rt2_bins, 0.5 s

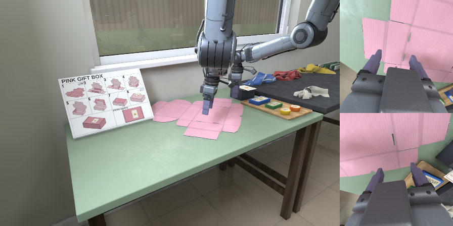R 492 -275 94, 0 0 -100, 63 -78 0, 76. L 395 9 93, 10 8 -99, 62 -78 0, 79. Base. Camera -327 589 446, 82 -43 -37, -48 -88 -6

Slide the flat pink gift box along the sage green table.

0 131 121 72 128 128 128 92 128 129 73 113 146 128 92 128 128 128
